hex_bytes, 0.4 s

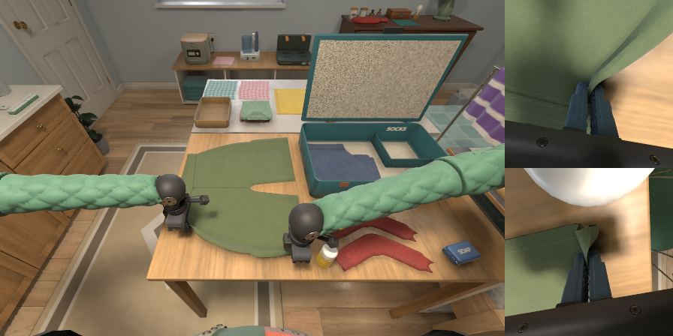R 135 695 272, 0 100 0, 0 0 -100, 4. L -229 695 368, 0 100 0, -1 0 -100, 6. Base. Head 0 48. Camera 1509, 0 73 68, 100 0 0

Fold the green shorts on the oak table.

7FF7E4805800800800F2C7FE7EC7FF805805801EFB800800800800800
